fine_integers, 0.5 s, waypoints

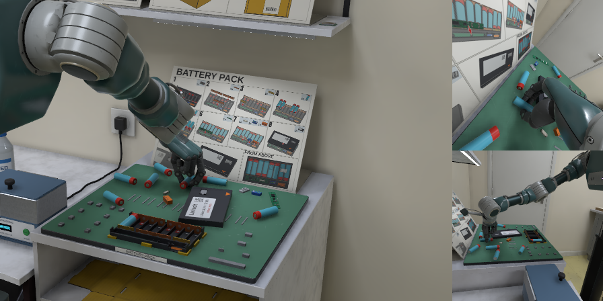R 623 -78 26, -1 0 -100, 8 -100 0, 14, tips 16 34 123, 24 63 125, 7 63 124, -10 40 62, -21 40 56. Base. Camera -780 -726 677, 88 34 -34, 37 -93 4
62339,-7813,2609,-31368,-1218,131,1394,1570,3418,12296,2370,6311,12474,660,6314,12431,-957,4019,6231,-2068,3954,5575,0,0,0

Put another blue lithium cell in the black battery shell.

62331,-7793,3586,-31351,-1219,147,0,1644,4251,12044,2278,5700,12306,551,5840,12259,-946,4108,5746,-2089,4025,5224,-9,-11,1
